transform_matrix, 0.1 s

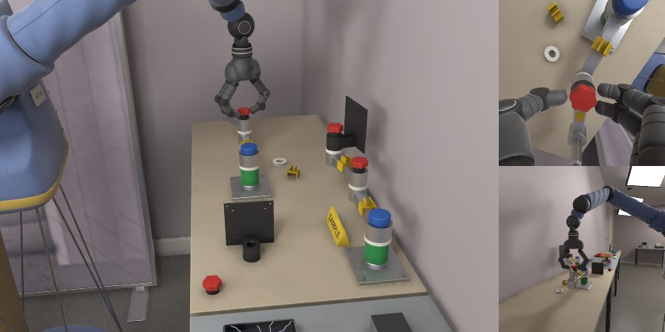R 697 101 166, -1 -2 -100, -95 -31 1, 42, tips 0 -33 158, 15 31 160, -15 31 160. Base. Camera 447 -1354 712, 16 88 -44, 98 -19 -3
matrix: 0.306 -0.952 -0.007 0.697 -0.952 -0.306 -0.024 0.101 0.021 0.014 -1.000 0.166; gripper: 0.042; thumb: 0.000 -0.033 0.158; index: 0.015 0.031 0.160; middle: -0.015 0.031 0.160
base: 0.000 0.000 0.000

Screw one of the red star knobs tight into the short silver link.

matrix: 0.699 -0.715 -0.005 0.697 -0.715 -0.699 -0.024 0.102 0.014 0.020 -1.000 0.166; gripper: 0.041
